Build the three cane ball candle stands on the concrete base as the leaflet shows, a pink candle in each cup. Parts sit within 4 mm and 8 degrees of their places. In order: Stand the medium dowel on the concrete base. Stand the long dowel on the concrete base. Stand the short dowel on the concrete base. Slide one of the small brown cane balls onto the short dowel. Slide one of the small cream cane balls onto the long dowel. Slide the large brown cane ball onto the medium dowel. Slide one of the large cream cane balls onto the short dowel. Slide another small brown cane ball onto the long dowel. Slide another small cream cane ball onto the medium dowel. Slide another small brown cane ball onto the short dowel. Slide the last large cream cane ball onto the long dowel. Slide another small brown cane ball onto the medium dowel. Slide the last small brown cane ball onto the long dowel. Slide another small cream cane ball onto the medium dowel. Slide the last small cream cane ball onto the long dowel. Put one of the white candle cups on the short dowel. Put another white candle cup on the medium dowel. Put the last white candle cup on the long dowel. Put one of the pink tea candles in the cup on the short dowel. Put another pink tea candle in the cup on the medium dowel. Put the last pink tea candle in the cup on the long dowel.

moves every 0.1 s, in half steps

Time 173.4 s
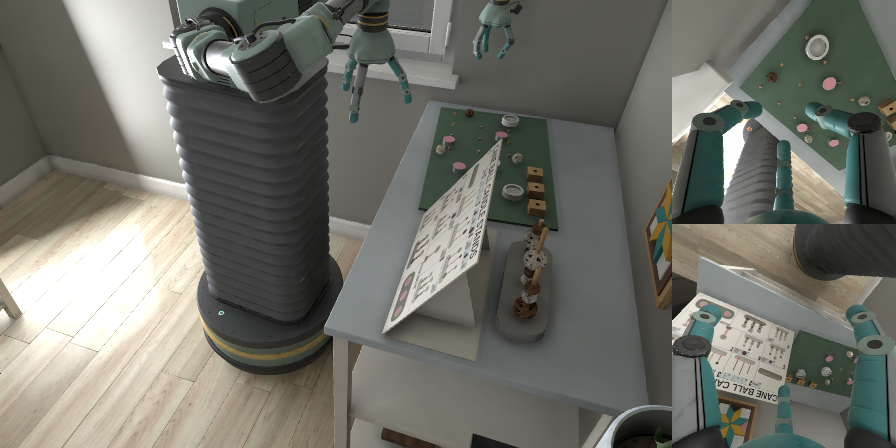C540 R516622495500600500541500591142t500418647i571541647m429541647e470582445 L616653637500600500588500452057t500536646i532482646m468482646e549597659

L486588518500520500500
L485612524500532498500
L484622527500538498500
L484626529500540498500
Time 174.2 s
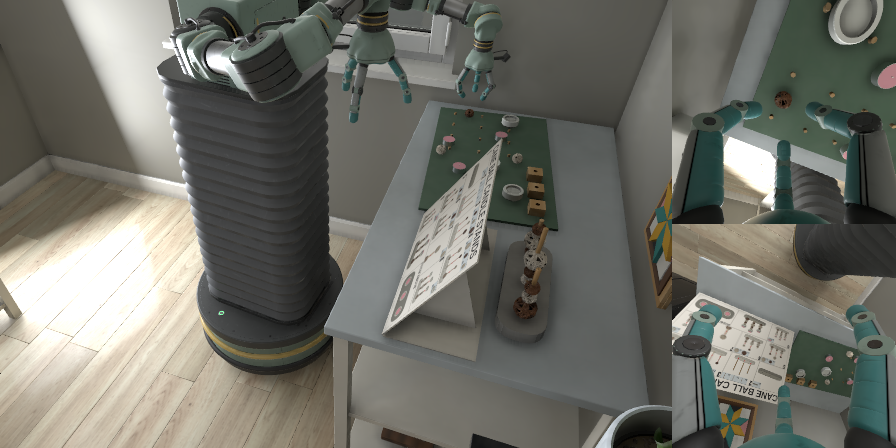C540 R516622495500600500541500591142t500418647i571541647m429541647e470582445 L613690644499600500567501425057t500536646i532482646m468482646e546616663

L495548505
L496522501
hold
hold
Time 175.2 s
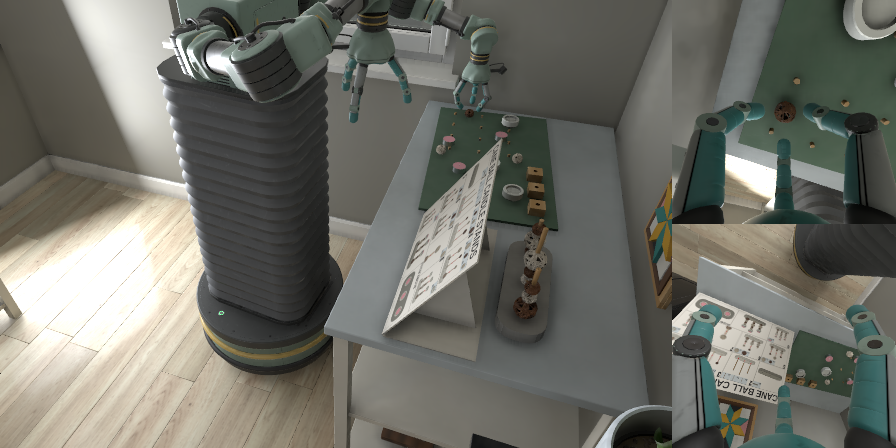C540 R516622495500600500541500591142t500418647i571541647m429541647e470582445 L612702645500600499564500423050t500533646i528484646m471483646e546621661

L497538496t500496500i496502500m503502500
L496522499i496502500m503502500
Lt500496500i496502500m503502500
Li496502500m503502500
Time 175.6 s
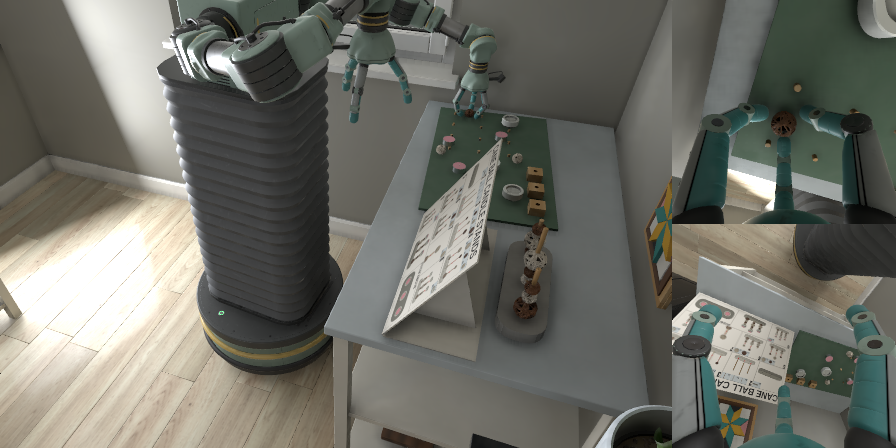C540 R516622495500600500541500591142t500418647i571541647m429541647e470582445 L612707645500600499564500423041t500529646i524486646m475485646e547624659

Lt500496500i496502500m503502500
Lt500497500i496502500m503502500
L498496498t500497500i496502500m503502500
Lt500497500i496503500m503502500
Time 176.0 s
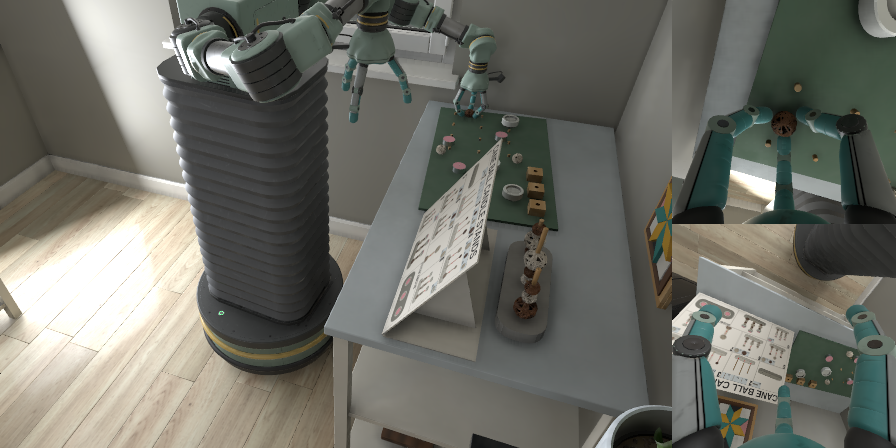C540 R516622495500600500541500591142t500418647i571541647m429541647e470582445 L612707645500600499564500423032t500524646i520488646m478487646e547624659

Lt500497500i496503500m503502500
L496492499502500500500t500497500i496503500m503502500
L496486499t500501500i499500500m500499500
L496476501t500497499i495503497m505503498
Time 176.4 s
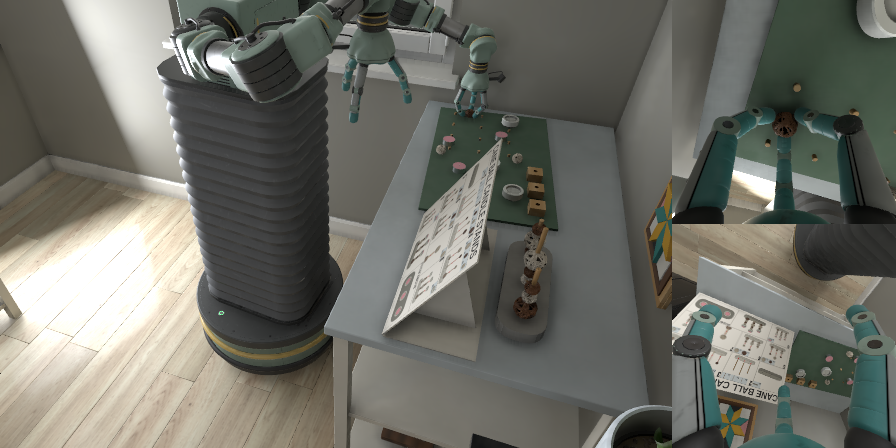C540 R516622495500600500541500591142t500418647i571541647m429541647e470582445 L612707645500600500564500423028t500523646i517490647m480488647e547624659

L496462499t500493497i490506494m510506495
L493436495t500489496i487508493m514508494
L490408489500498500500i488507494m513507494
L485388482500494500500i489506495
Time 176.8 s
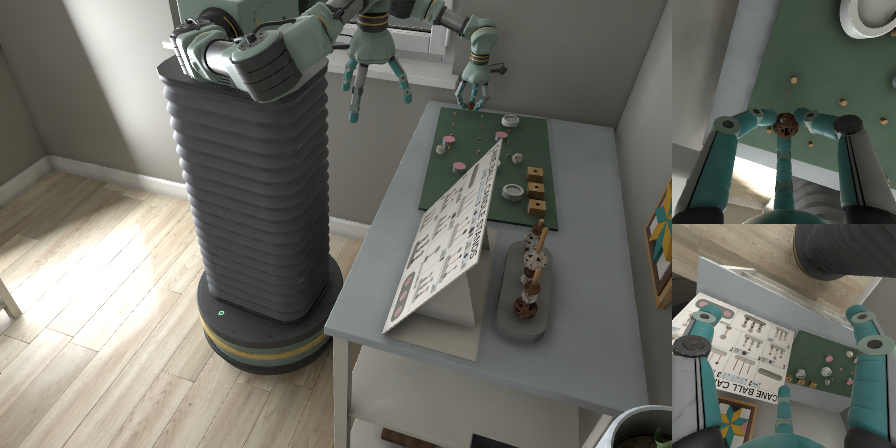C540 R516622495500600500541500591142t500418647i571541647m429541647e470582445 L612700644500600500564500423025t500522646i516491645m481489646e546619663

L478378471500490500500m511507495
L473378464500486500500
L468378458500484500500
L467380456500484502500
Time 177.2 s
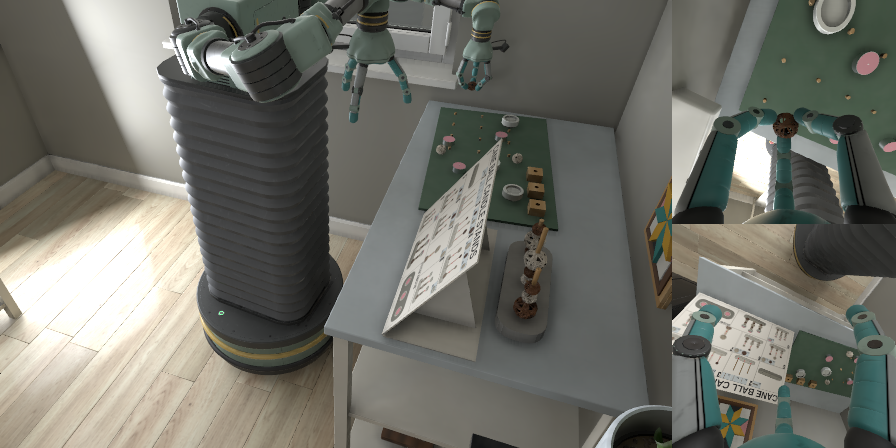C540 R516622495500600500541500591142t500418647i571541647m429541647e470582445 L608678638501600500570500428025t500522646i516491646m481489646e544609668

L467382456500484502500
L472392460500486502500
L475408467
L482432476500494500500
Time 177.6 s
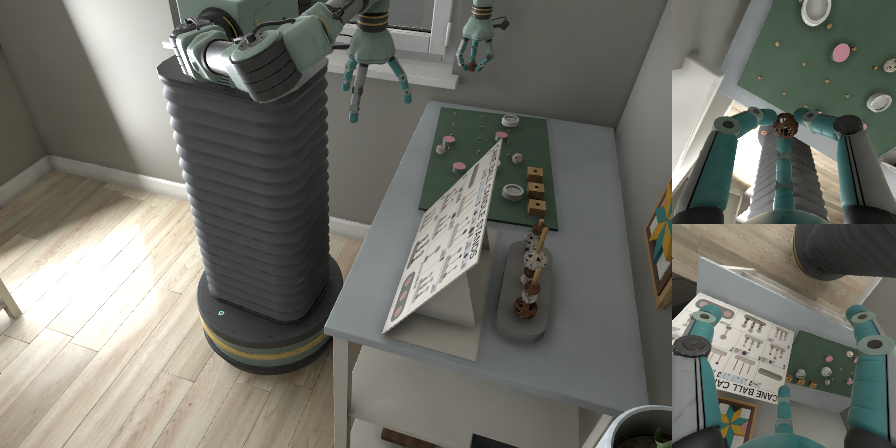C540 R516622495500600500541500591142t500418647i571541647m429541647e470582445 L604659632500600500575500434025t500522646i516491646m481489646e543600669

L486454484
L491474491
Lm511508495
hold
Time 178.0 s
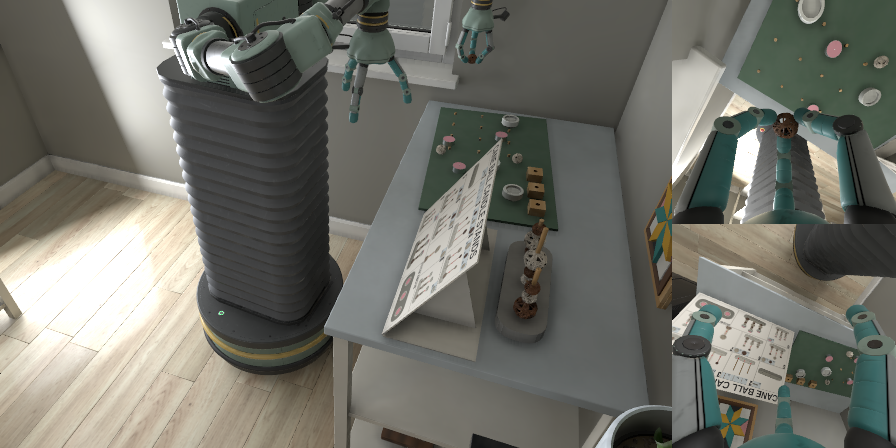C540 R516622495500600500541500591142t500418647i571541647m429541647e470582445 L602653630500600500576500435025t500522646i516491646m481489646e543598669

hold
hold
B503497494
B509492483
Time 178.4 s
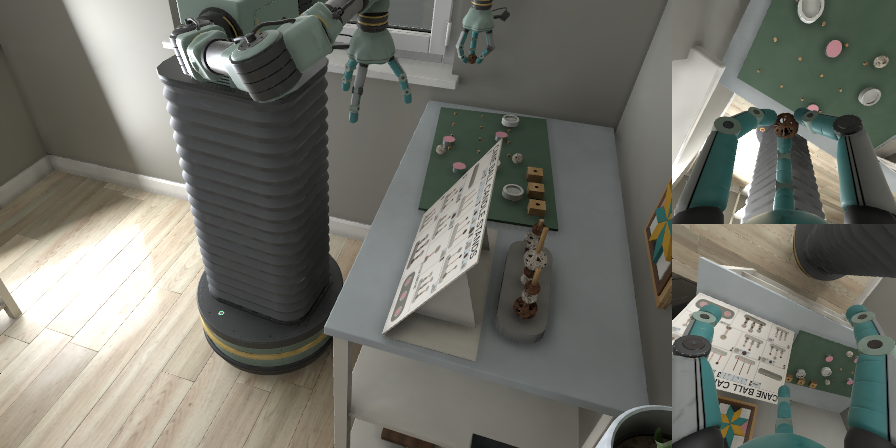C540 R516621494500600500541500591142t500418647i571541647m429541647e470582445 L603653629500600500576500435025t500522646i515491646m481489646e544598668

B515486469
B521481457
B527475447
B531471438
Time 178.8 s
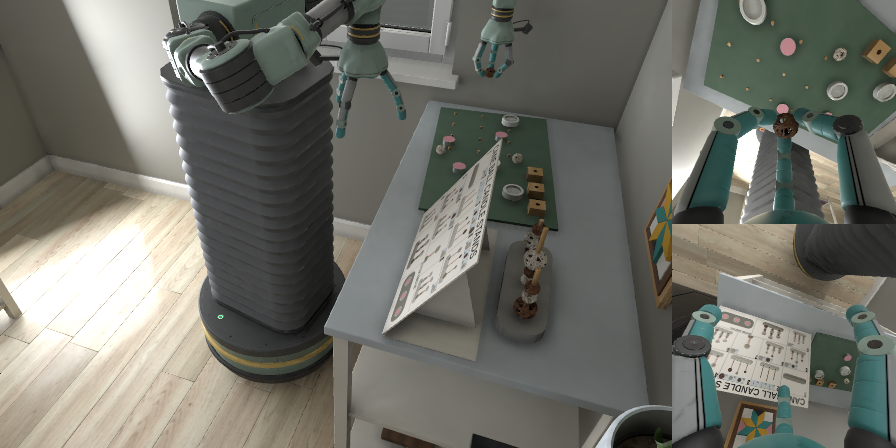C540 R510622475500600500552500586142t500418647i571541647m429541647e458583431 L612653598500600500568500426025t500522646i515491646m481489646e559598644

B534467430
B537464424
B538462421
Lt500490495i491507495m511509494 B538462420
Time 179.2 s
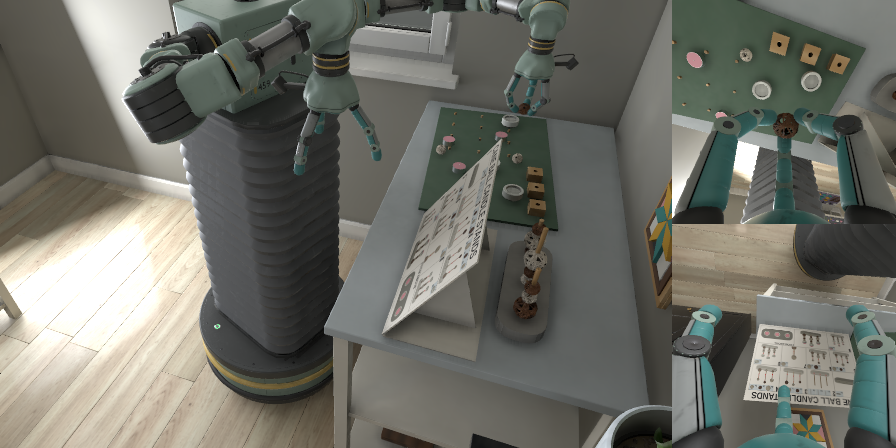C540 R494622441500600500569500573142t500418647i571541647m429541647e434582410 L620654540500600500551500414025t500522646i515491646m481489646e578598597

B538463421
B537464424
Lt500492497i492505497m509507496 B534466429
Lt500493498i495504498m507506497 B531470436
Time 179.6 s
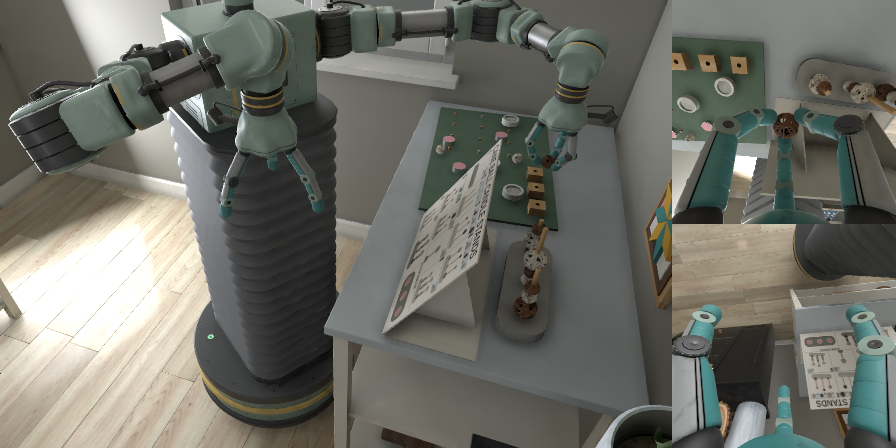C540 R473622414500600500582500558142t500418647i571541647m429541647e405582394 L617653486500600500533500405025t500522646i516491646m481490646e586598545

B527475445
B522480456
B516485468
B509491481
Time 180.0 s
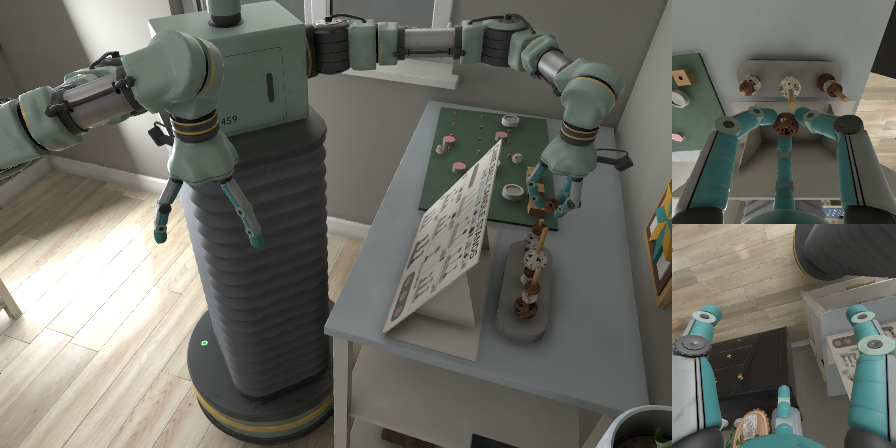C540 R452622395500600501590500544142t500418647i571541647m429541647e386582387 L605653444500600500517500401025t500522646i516491646m481490646e586598513

hold
hold
hold
hold
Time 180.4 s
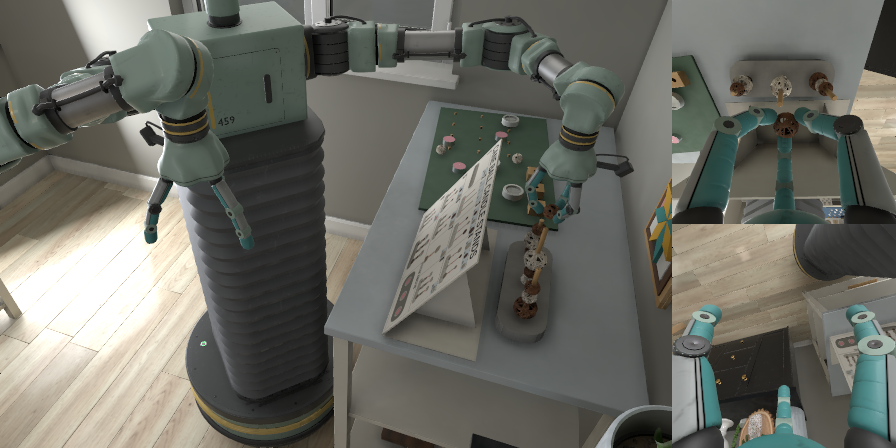C540 R451621395500600500590500543142t500418647i571541647m429541647e384582387 L604653442500600500516500401025t500522646i516491646m481490646e585598510

hold
hold
hold
hold
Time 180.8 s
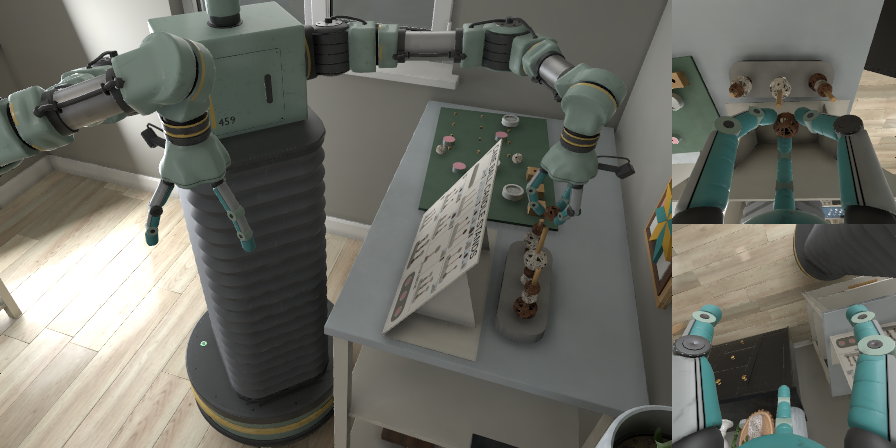C540 R451622394500600500590500543142t500418647i571541647m429541647e384582387 L604653441500600500516500401025t500522646i516491646m481490646e585598510

hold
hold
hold
hold
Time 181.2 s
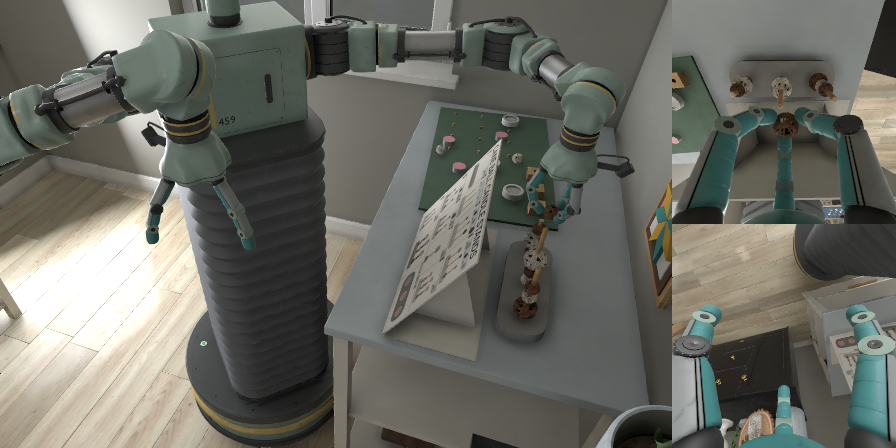C540 R451622395500600500590500543142t500418647i571541647m429541647e384582387 L605653442500600500516500401025t500522646i516491646m481490646e585598510

hold
E512501
E538503
Lt500492496i495503498 E573505
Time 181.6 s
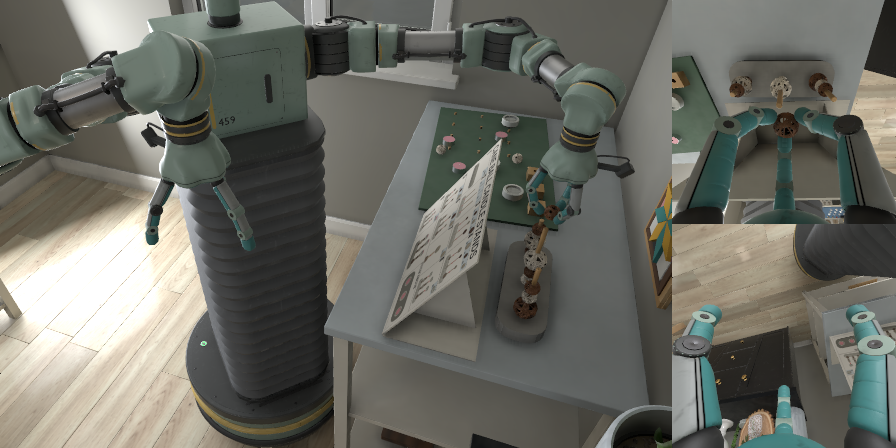C540 R451622395500600500590500543142t500418647i571541647m429541647e384582387 L605653441500600500516500401025t500522646i516491646m481490646e585598510

E604507
E623509
E623509
E605508
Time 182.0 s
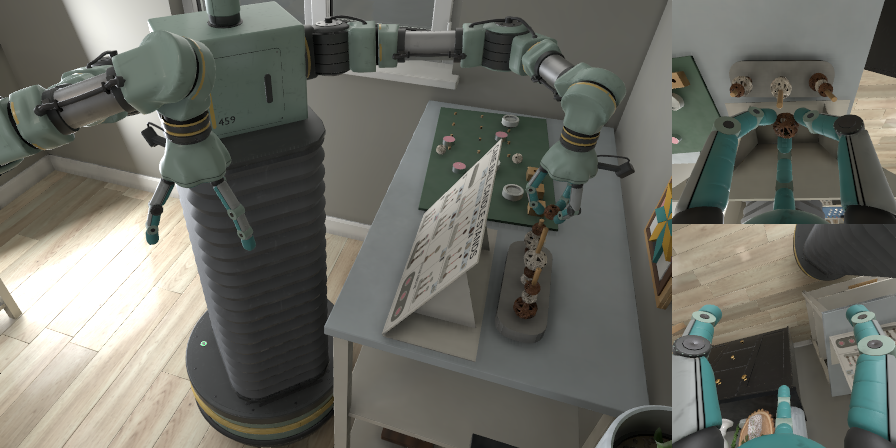C540 R451622395500600500590500543142t500418647i571541647m429541647e384582387 L605653441500600500516500401025t500522646i516491646m480490646e585598510

E572505
hold
hold
hold
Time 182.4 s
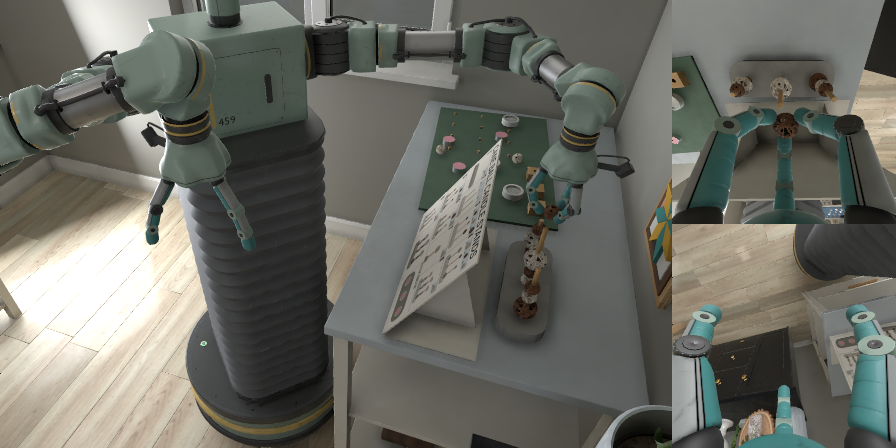C540 R451622395500600500590500543142t500418647i571541647m429541647e384582387 L605653441500600500516500401025t500522645i516491646m480490646e585598510

hold
hold
hold
L501508510
L505522516
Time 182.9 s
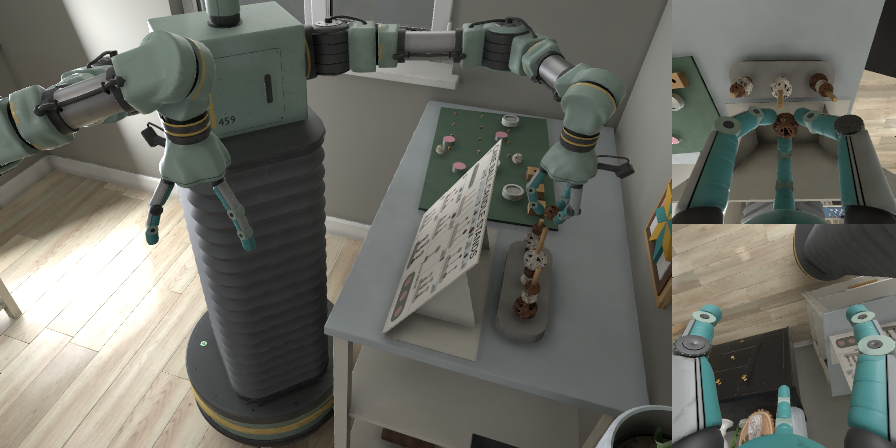C540 R451622395500600500590500543142t500418647i571541647m429541647e384582387 L605654442500600500516500401025t500522645i516491646m480490646e585598510

L505536516
L503542510
L498540504
L496540502
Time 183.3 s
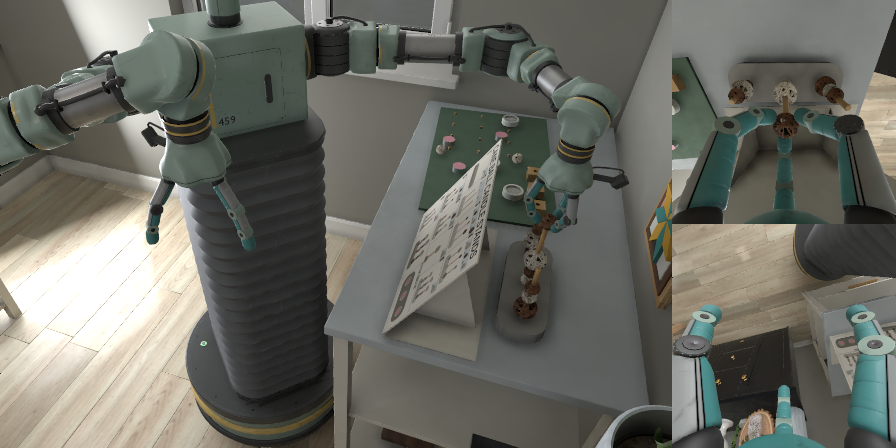C540 R451622395500600500590500543142t500418647i571541647m429541647e384582387 L606662443500600500516500401025t500522645i516491646m480490646e586601512

L496548502
L496560502
L496566500
L496562500
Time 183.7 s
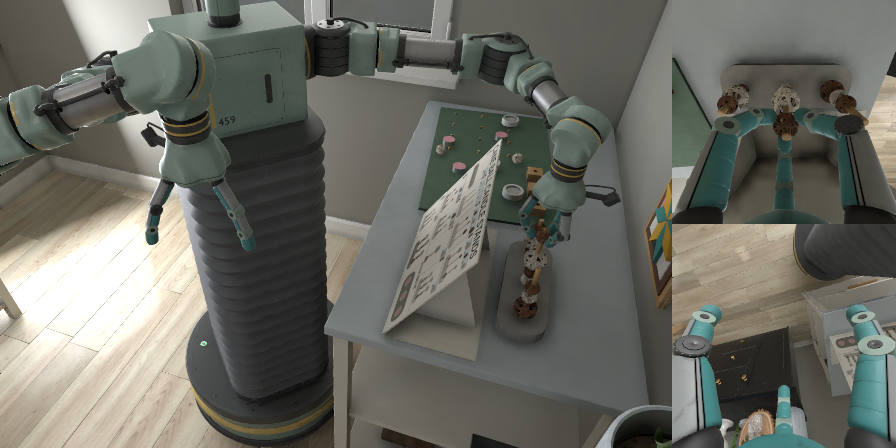C540 R451622395500600500590500543142t500418647i571541647m429541647e384582387 L606672444500600500516500401025t500522645i516491646m480490646e586606511

L496548500
L496532500
L496514500i496504498m508506496
hold
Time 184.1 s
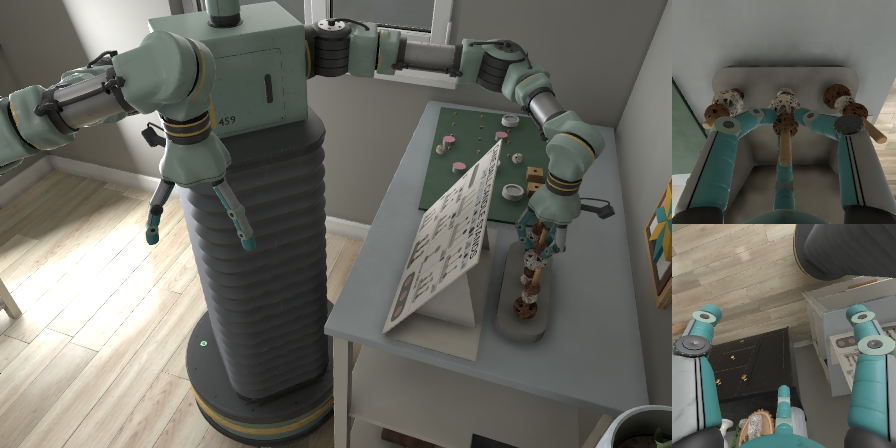C540 R451622395500600500590500543142t500418647i571541647m429541647e384582387 L605678443500600500516500401025t500522645i516491646m481490646e585609511

hold
hold
Lt500496499i498502499m504503498
L498494502t500499500i499500500m500500501
Lt500502500i501499500m499499500
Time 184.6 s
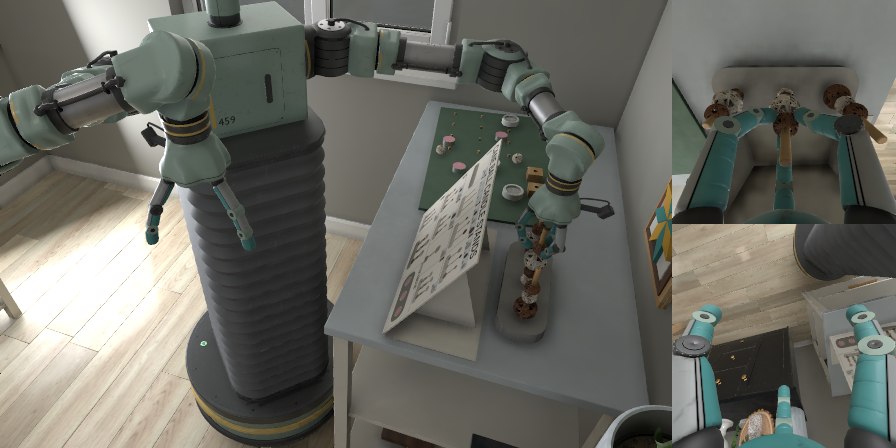C540 R451622395500600500590500543142t500418647i571541647m429541647e384582387 L605678443500600500516500401026t500522646i517491646m481489646e585609511

L496492502t500503500i502499500m497499500
L496492502t500504499i504498499m497499499
L496490502t500508500i510494500m493496500
L498480500t500510500i513492500m491494500
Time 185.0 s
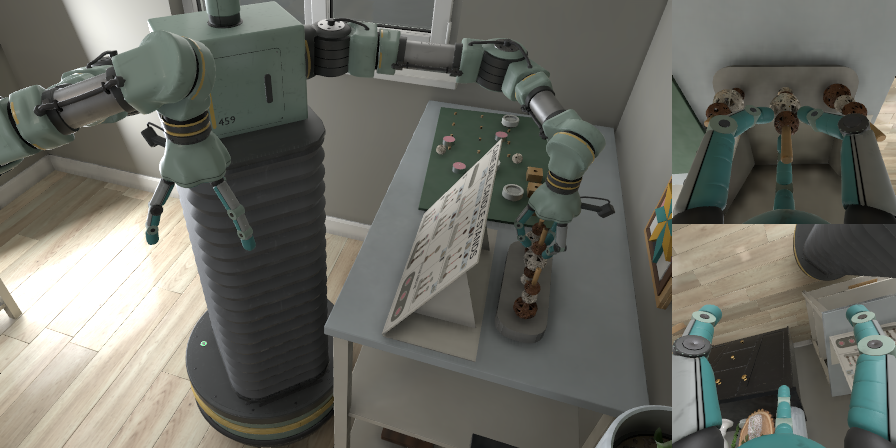C540 R451622395500600500590500543142t500418647i571541647m429541647e384582387 L605678443500600500516500401033t500526646i519489646m478488646e585609511

L498464500t500509501m492495501
L498436500
L496412504
L502406518m499499500
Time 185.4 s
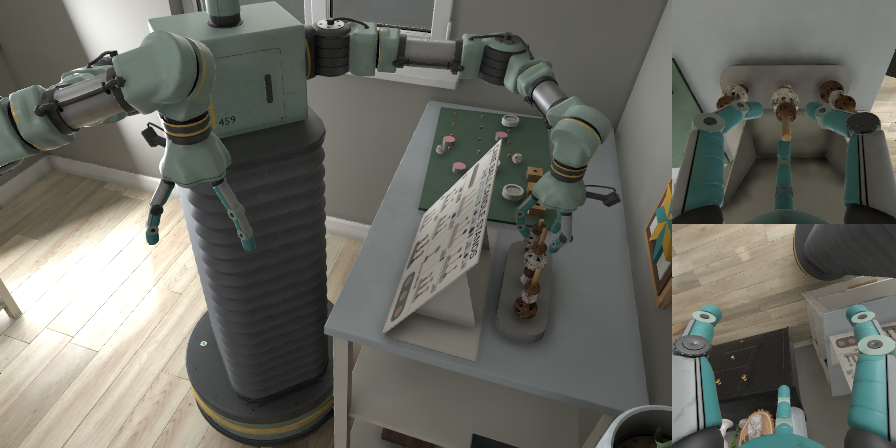C540 R451622395500600500590500543142t500418647i571541647m429541647e384582387 L606669443500600500516500401055t500536646i531482646m469482647e586605512

L508416539
L519442573500502500500
L527464602500504500500
L533486622500506500500
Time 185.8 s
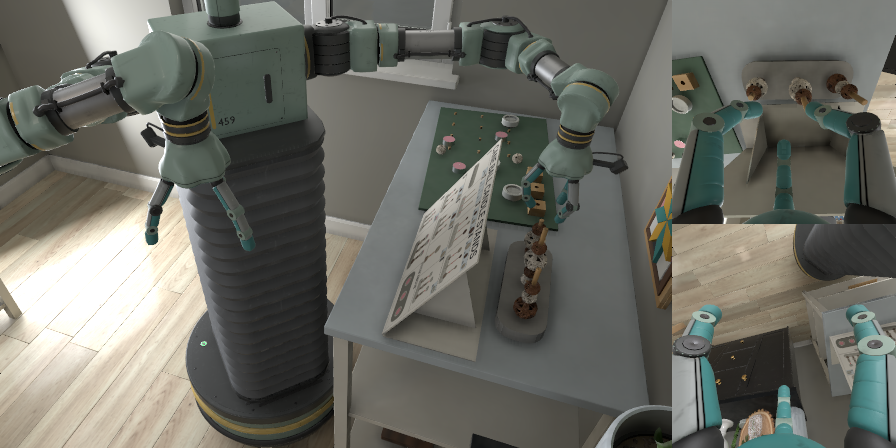C540 R451622394500600500590500543142t500418647i571541647m429541647e384582387 L608658454501600500515499401056t500536646i531482646m469482647e586600521

L534500630500506500500
L532510630500506500500
L530518628502506500500
L527522626502506500500
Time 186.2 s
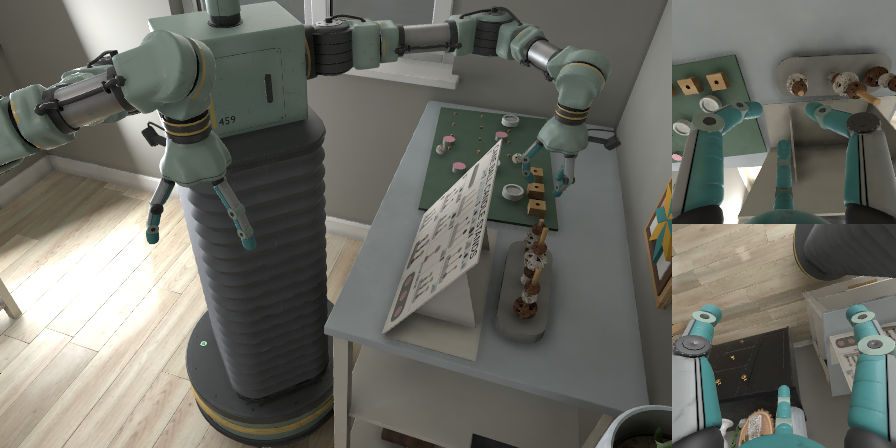C540 R451622395500600500590500543142t500418647i571541647m429541647e384582387 L615659476501600499511499401056t500536646i531482646m469482647e584602540

L527526626
L528526628500504500500
L528528628500504500500
L526530628500506500500
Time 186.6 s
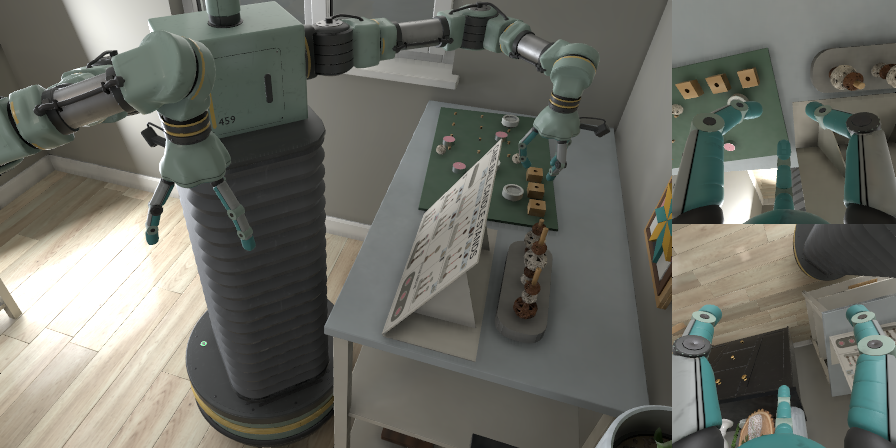C540 R451622395500600500590500543142t500418647i571541647m429541647e384582387 L619664495500600500509500400056t500536646i531482646m469482647e579604556

L525532626500506500500
L525534626
L525536626500504500500e469510553
L523538626500504500500e468516549
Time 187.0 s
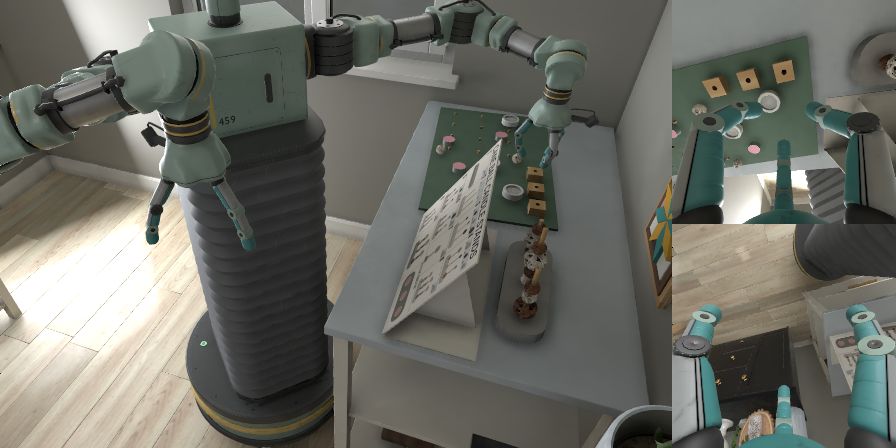C540 R451622395500600500590500543142t500418647i571541647m429541647e384582387 L624670517500600500506500400056t500536646i531482646m469482647e573605568

L523538624500506500500
L523540624
L521542625502504500500
L519546625502504498500
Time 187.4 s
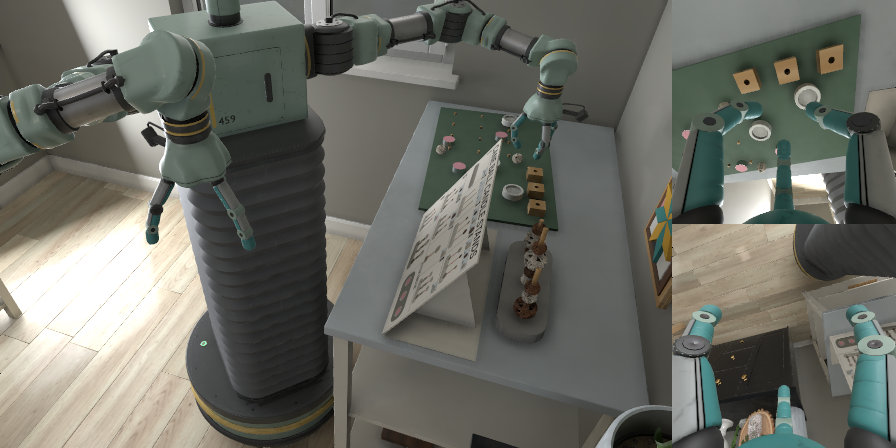C540 R451622395500600500590500543142t500418647i571541647m429541647e384582387 L628677539500600499503500400056t500536646i531482646m469482647e568607576

L519546621500504498500
L519552619500506498500e493520509
L518556615
L517560601500504500500
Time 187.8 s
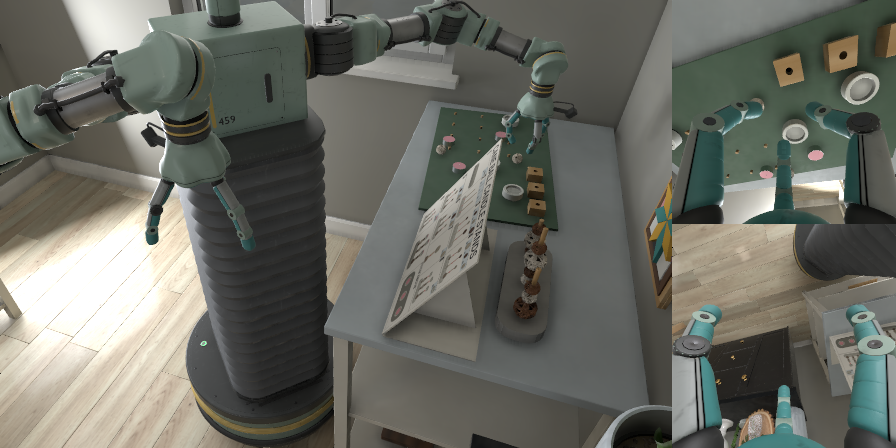C540 R451622395500600500590500543142t500418647i571541647m429541647e384583387 L633688562500600500500500400056t500536646i531482646m469482647e566610578

L513558579
L509546551
L503532528
L499516512
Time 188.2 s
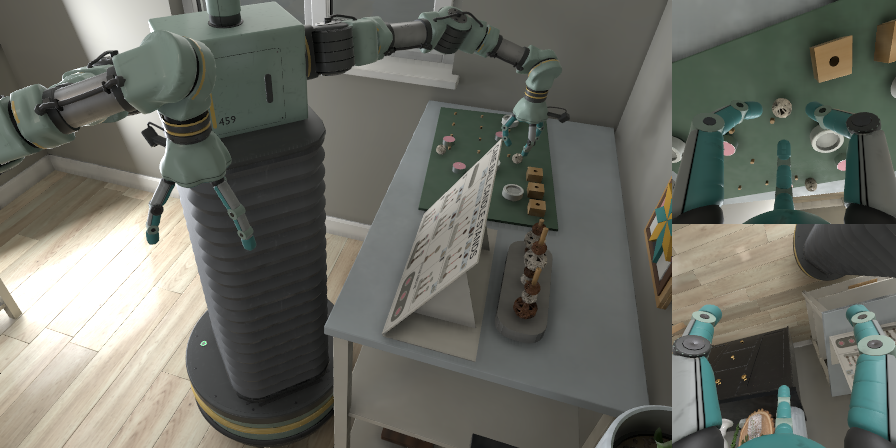C540 R451622395500600500590500543142t500418647i571541647m429541647e384583387 L635697573499600499499499400056t500536646i531482646m469482647e569613574

L496506504
hold
hold
hold
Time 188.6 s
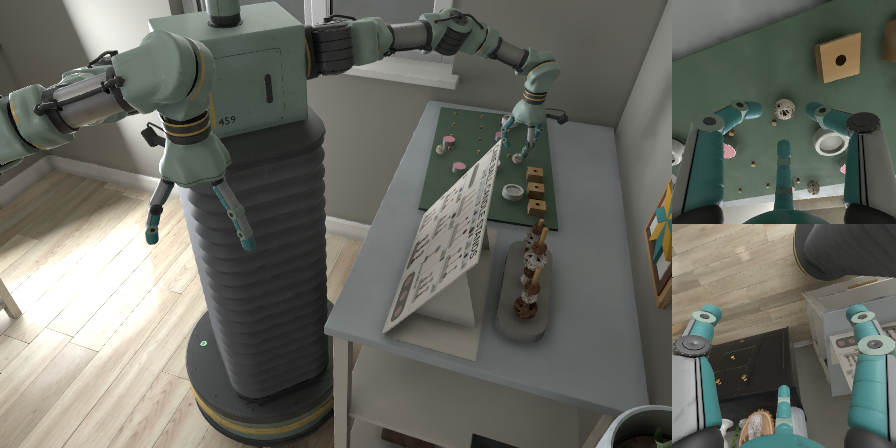C540 R451622395500600500590500543142t500418647i571541647m429541647e384583387 L635699573500600500499500400056t500536646i531482646m469482647e569614574

L496520500t500495500i496502500m505503500
L496540500e508530481
L498542504500502498500i496502500e497554488
L500532502t500495500i496502500m505503500e486578495
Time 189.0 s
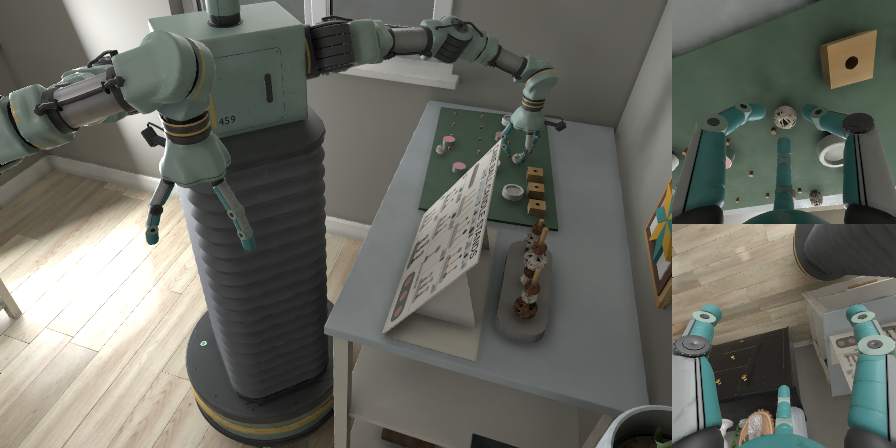C540 R451622395500600500590500543142t500418647i571541647m429541647e384582387 L635704574500600500498500400046t500531646i528484646m473485647e569618572

L496524498500500498500t500495500i496502500m505503500e482572500
Li496502500e490548497
Lt500495500i496502500m505503500
Lt500496500i496502500m505503500
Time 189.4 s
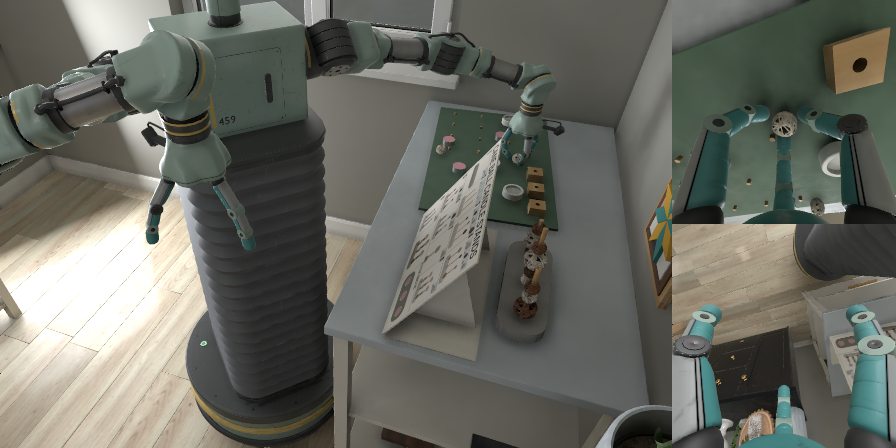C540 R451622395500600500590500543142t500418647i571541647m429541647e384582387 L635707573500600500499500400035t500525646i523486646m479488647e567627573

Lt500496500i496502500m505503500
Lt500495500i496502500m505503500
Li496503500m505503500
Lt500499500i500501500m501501499
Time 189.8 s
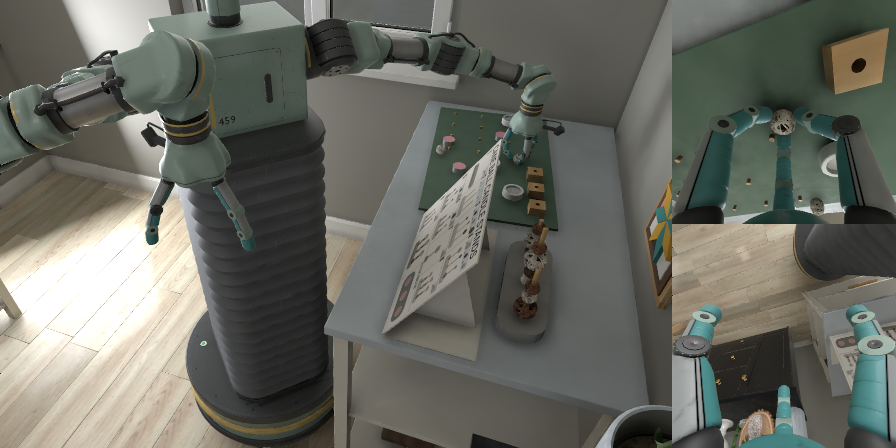C540 R451622395500600500590500543142t500418647i571541647m429541647e384582387 L635707573501600500498500400028t500522647i520488647m482490647e567627573

L496494500t500496498i495503498m506504497
L496492500t500492496i490506495m511507494
L496482500t500489495i486508493m514508492
L496468502m513508493
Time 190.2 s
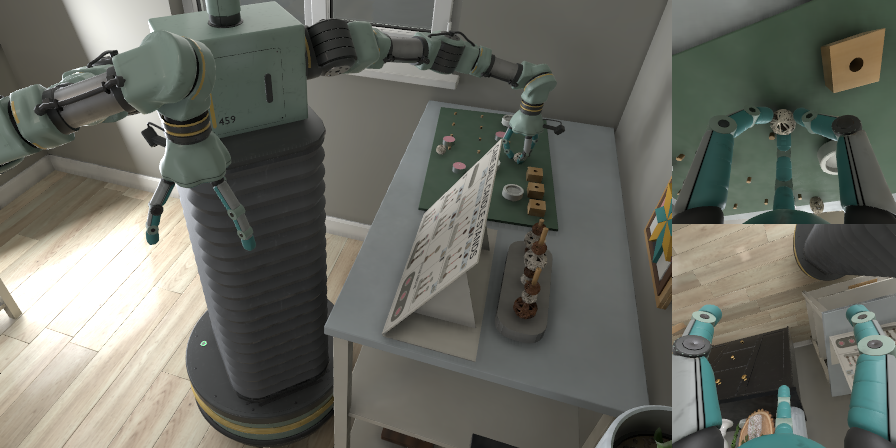C540 R451622395500600500590500543142t500418647i571541647m429541647e384582387 L635706573501600500499500400025t500521646i520489646m484491646e567627573

L495448492
L492428475
L483418447500498502500e490464523
L477418420e492470519
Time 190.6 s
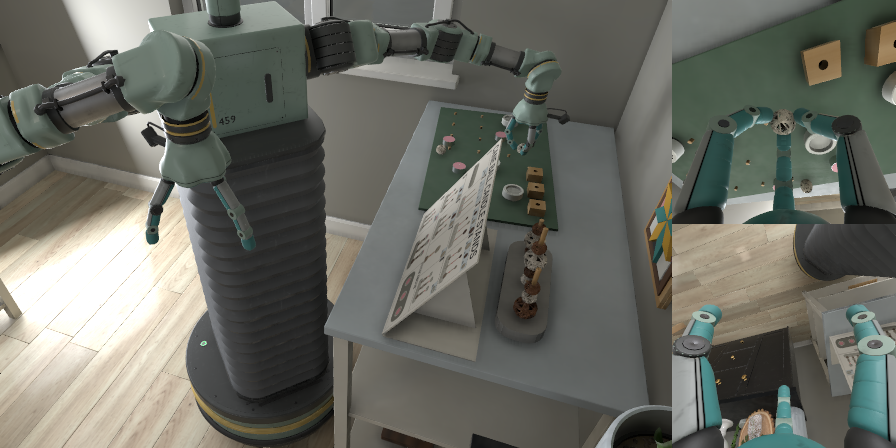C540 R451622395500600500590500543142t500418647i571541647m429541647e384582387 L633695568500600500499500400025t500521646i520489646m484491646e565621577

L473424400500496500500
L472432390500496500500
L469438384500496500500
L469442380500496502500e522482476
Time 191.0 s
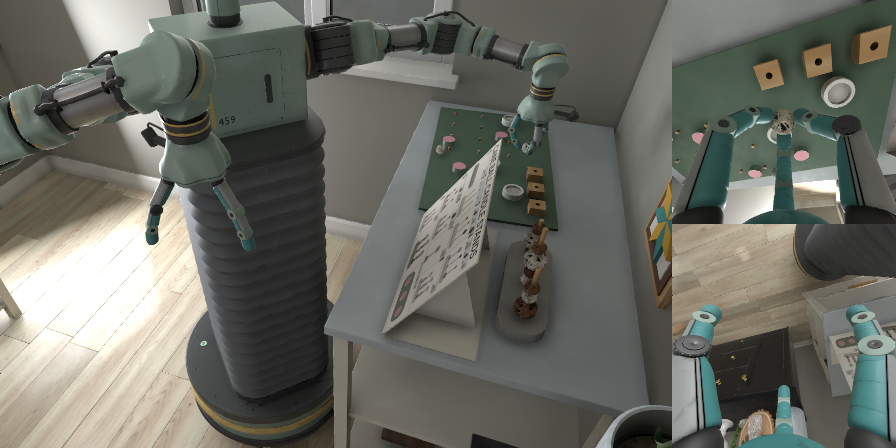C540 R451622395500600500590500543142t500418647i571541647m429541647e384583387 L629683549501600500501500400025t500521646i520489646m484491646e565617579

L467446378500496502500e525484470
L469448378498496500500e527486465
L467452378498496500500e534480457
L467454378498496500500e536478451
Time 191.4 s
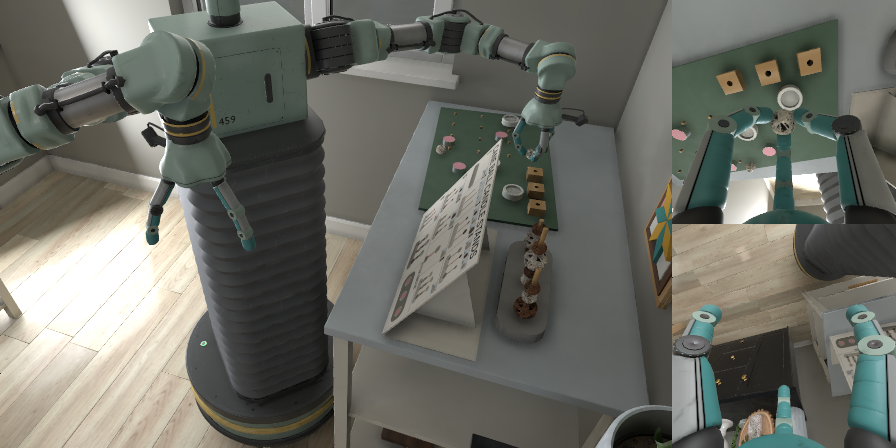C540 R451622395500600500590500543142t500418647i571541647m429541647e384582387 L625676530501600500503500400025t500521646i520489646m484491646e569614574

L465456377500496500500e539474442
L465456377500496500500e540470436
L467458376500496500500
L465460377500496502500
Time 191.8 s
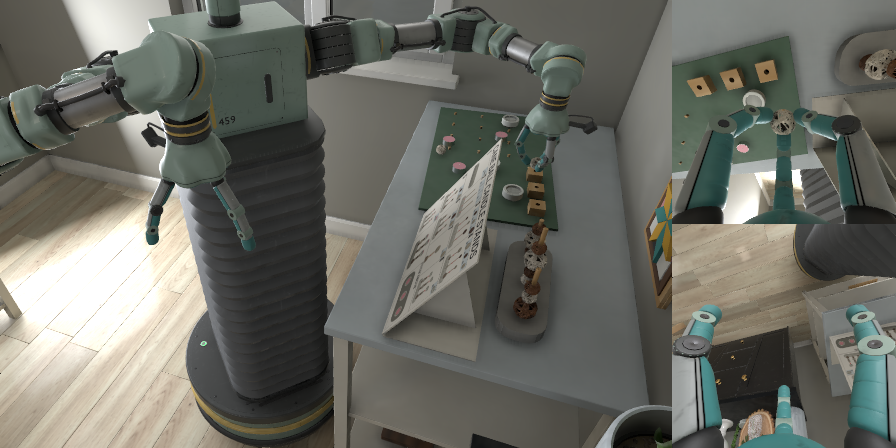C540 R451622395500600500590500543142t500418647i571541647m429541647e384583387 L619668505501600500506500400025t500521646i520489646m484491646e576609564

L465460377498496500500
L465462377498496500500
L465464377498496500500m511507495
L465464375500496500500e527450397
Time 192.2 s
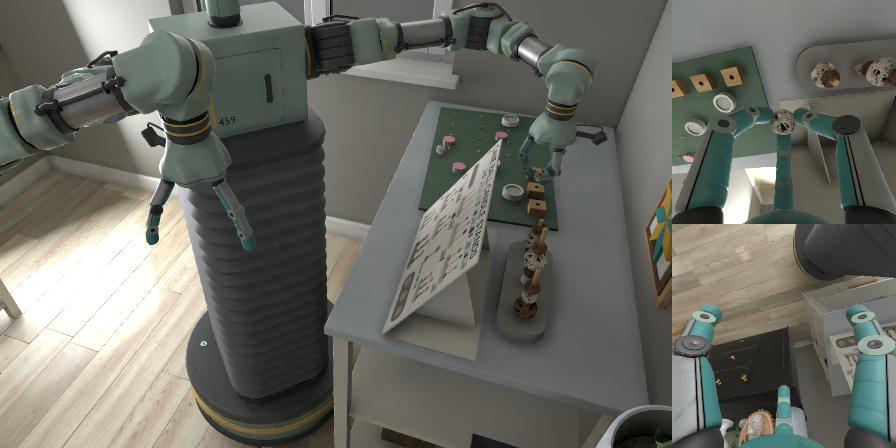C540 R451622395500600500590500543142t500418647i571541647m429541647e384582387 L613662484500600500509500400025t500521646i520489646m484491646e582602550

L463466375500496500500
L463468375500496500500
L463470375498494500500
L462474373
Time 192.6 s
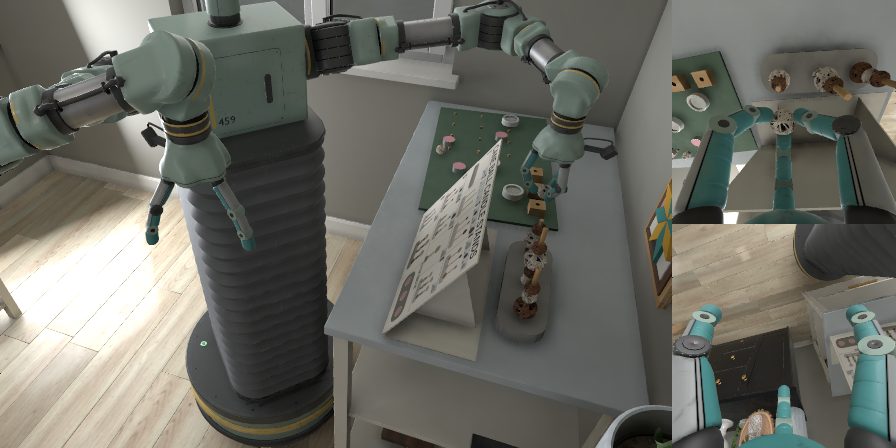C540 R451622394500600500590500543142t500418647i571541647m429541647e384582387 L608657462500600500512500401025t500521646i519489646m484491646e585595531

L462476373498496500500
L462478373500496500500
L460484373500496500500
L460490373500496500500
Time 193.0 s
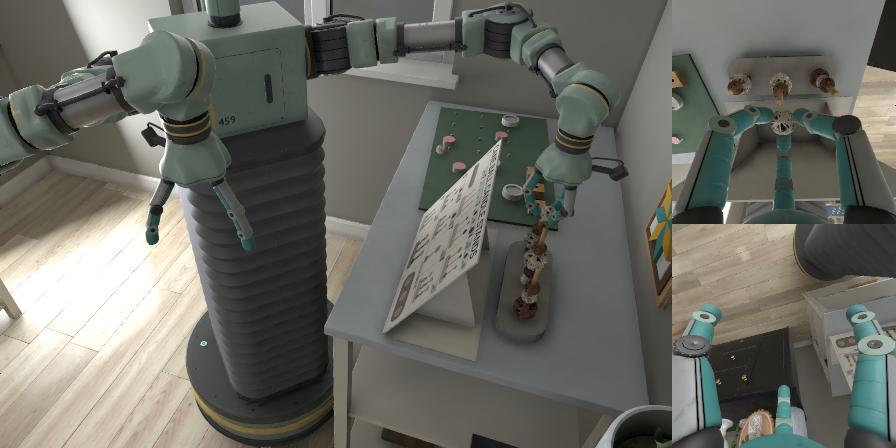C540 R451622395500600500590500543142t500418647i571541647m429541647e384582387 L602655439500600501514501401025t500521646i519489646m484491646e584591510

L463502383498496498500
L467514397498496498500
L475524428
L484526457
